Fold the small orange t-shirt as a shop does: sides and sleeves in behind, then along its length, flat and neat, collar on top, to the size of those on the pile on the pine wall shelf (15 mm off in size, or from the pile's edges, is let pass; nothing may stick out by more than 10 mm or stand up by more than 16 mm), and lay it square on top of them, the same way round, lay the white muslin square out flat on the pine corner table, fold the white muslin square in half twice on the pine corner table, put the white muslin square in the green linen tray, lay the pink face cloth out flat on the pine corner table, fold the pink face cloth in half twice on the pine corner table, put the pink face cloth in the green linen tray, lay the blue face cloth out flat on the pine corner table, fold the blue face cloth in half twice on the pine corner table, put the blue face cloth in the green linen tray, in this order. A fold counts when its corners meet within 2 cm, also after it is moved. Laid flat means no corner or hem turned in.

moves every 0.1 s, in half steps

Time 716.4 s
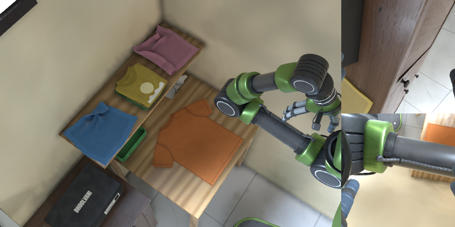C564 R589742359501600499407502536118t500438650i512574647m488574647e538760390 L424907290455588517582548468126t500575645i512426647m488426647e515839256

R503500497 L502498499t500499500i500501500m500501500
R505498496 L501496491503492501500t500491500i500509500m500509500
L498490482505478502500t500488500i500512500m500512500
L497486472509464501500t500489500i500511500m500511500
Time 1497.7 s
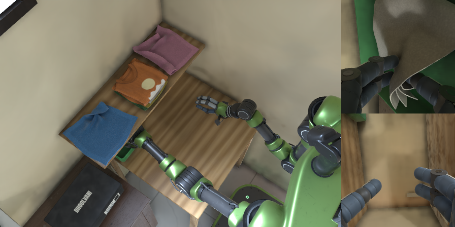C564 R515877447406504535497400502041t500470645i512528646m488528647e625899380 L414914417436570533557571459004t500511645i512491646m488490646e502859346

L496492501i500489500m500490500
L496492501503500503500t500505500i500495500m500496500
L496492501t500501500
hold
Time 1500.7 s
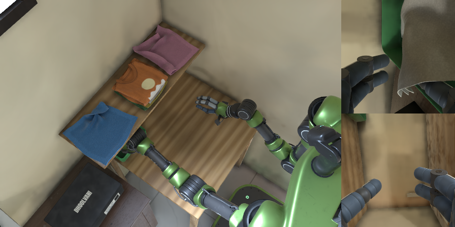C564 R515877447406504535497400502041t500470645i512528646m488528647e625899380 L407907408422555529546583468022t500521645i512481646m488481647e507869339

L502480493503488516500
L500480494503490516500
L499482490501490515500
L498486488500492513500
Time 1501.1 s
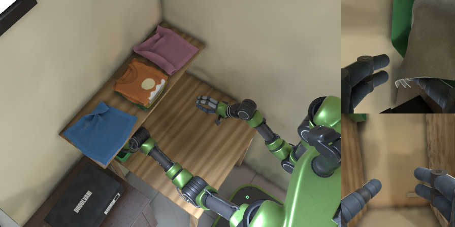C564 R515877447406504535497400502041t500470645i512528646m488528647e625899380 L407904407416548525541587472022t500521645i512481646m488481647e509871339

L495488485501492508500
L492492484
L489496480499496503500
L489500480498496501500
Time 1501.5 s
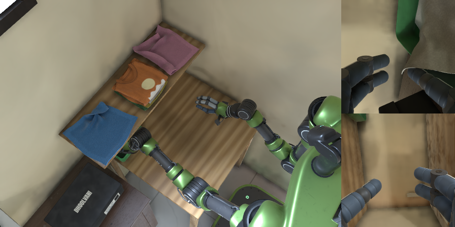C564 R515877447406504535497400502041t500470645i512528646m488528647e625899380 L406903405413545522539588473022t500520645i512481646m488481647e510872338

L490502482
L494504487497498499500
L495506491497498497500
L498510494494498496500
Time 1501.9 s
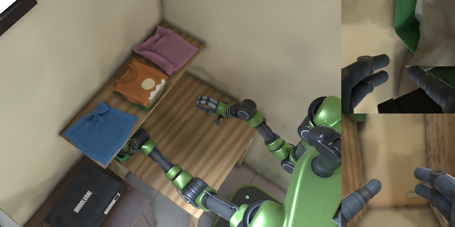C564 R515877447406504535497400502041t500470645i512528646m488528647e625899380 L405904403413545520539588472022t500520645i512481646m488481647e509872338

L499512496494498494500
L499510498496500495500
hold
hold
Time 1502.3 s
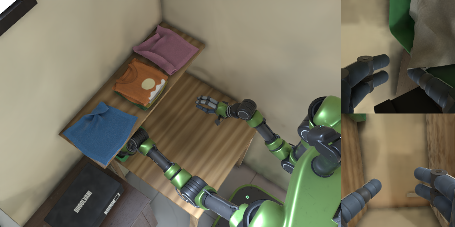C564 R515877447406504535497400502041t500470645i512528646m488528647e625899380 L404906403414548519542586470022t500520645i512481646m488481647e508870339

hold
hold
L499498492
L497496486
L495496480501500502500
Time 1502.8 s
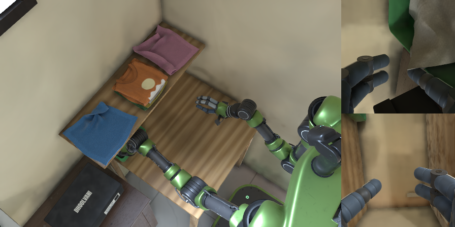C564 R515877447406504535497400502041t500470645i512528646m488528647e625899380 L404906402415548519542586470022t500520645i512481646m488481647e508870338

L495496479
L497494478503500503500
L501492478503502503500
L507486478506504504500
